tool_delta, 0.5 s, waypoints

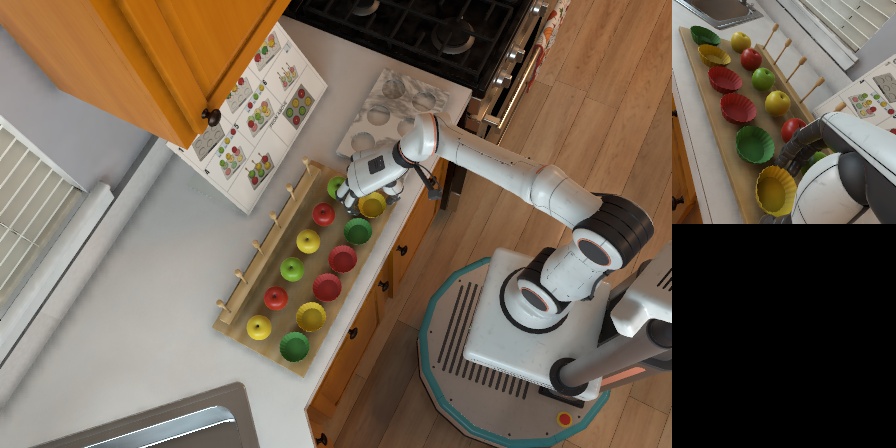R -28 1419 587, -2 100 -1, -99 -2 -15, 64, tips 21 23 177, 34 108 178, 9 108 178, -14 57 93, -30 55 84. Base. Camera 1460, -8 93 35, 100 8 0

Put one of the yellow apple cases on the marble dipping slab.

R499500482500500500482t501510499i499494500m500495499r500501492l501501493
